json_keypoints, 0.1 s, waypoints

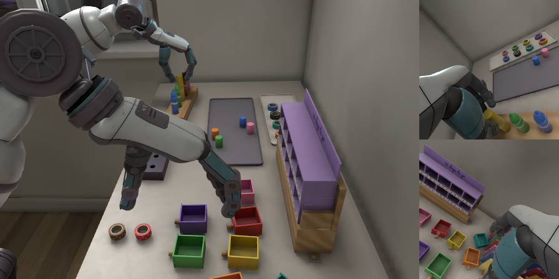R 684 -154 228, 0 0 -100, 100 0 0, 119, tips 21 -14 152, 30 130 154, 6 130 155. L 606 551 127, 4 5 -100, -95 -30 -5, 26, tips 22 -34 153, 34 -81 154, 9 -81 154. Base. Camera 752 -498 554, -4 83 -55, 100 2 -4
{"right": {"points": [683.7, -153.8, 348.0, 614.2, -153.8, 228.1, 753.2, -153.9, 228.0], "thumb": [21.3, -13.5, 151.9], "index": [30.0, 129.6, 153.6], "middle": [5.7, 130.2, 154.5]}, "left": {"points": [601.2, 545.0, 246.9, 583.6, 543.6, 126.0, 627.5, 557.5, 128.3], "thumb": [21.6, -34.4, 153.0], "index": [33.9, -80.9, 154.2], "middle": [9.3, -81.0, 154.4]}, "base": [0.0, 0.0, 0.000]}

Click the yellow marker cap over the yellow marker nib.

{"right": {"points": [683.8, -154.0, 348.2, 614.2, -154.0, 228.2, 753.2, -154.0, 228.2]}, "left": {"points": [599.1, 544.9, 270.9, 586.1, 544.9, 150.2, 621.1, 556.1, 152.1], "thumb": [21.6, -39.7, 153.3], "index": [33.9, -76.9, 154.2], "middle": [9.3, -76.0, 154.4]}, "base": [0.2, -0.2, 0.000]}
